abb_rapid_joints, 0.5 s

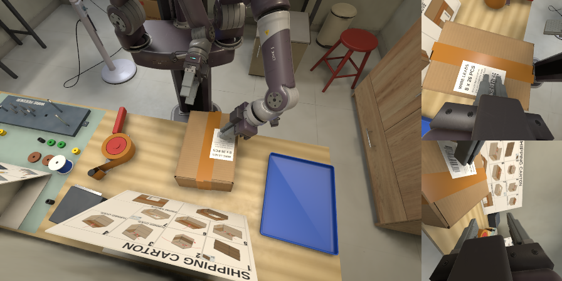R joints -65 12 36 110 90 -66 -116, 391 35 206, 89 -25 -37, 37 -7 93, 66. L joints 12 22 45 62 -144 -67 53, 489 153 135, -6 -57 -82, -99 11 0, 14. Torso joints 645. Base. Camera 813 103 680, -48 0 -88, 3 100 -1
T_ROB_R: MoveAbsJ [-65.0,11.7,35.5,110.4,90.1,-66.4,-116.3], vmax, fine, tool0;
T_ROB_R: g_MoveTo 65.8;
T_ROB_L: MoveAbsJ [11.5,22.2,45.0,62.4,-143.9,-67.0,52.6], vmax, fine, tool0;
T_ROB_L: g_MoveTo 14.5;
Set_torso [645.4];
Set_base [0.0,0.0,0.0];

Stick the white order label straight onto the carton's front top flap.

T_ROB_L: MoveAbsJ [12.1,20.6,47.0,64.9,-143.5,-65.1,50.3], vmax, fine, tool0;
Set_base [0.1,0.2,0.0];
